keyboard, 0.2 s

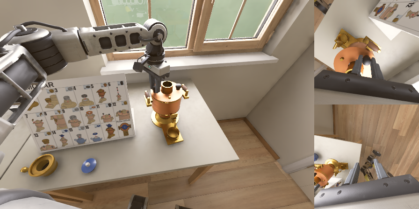R 367 159 133, 0 100 0, 53 0 -85, 42. L -8 310 395, 0 100 0, -64 0 77, 24. Base. Head 11 46. Camera 522, 0 72 69, 100 0 0

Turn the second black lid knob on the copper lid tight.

L> z15
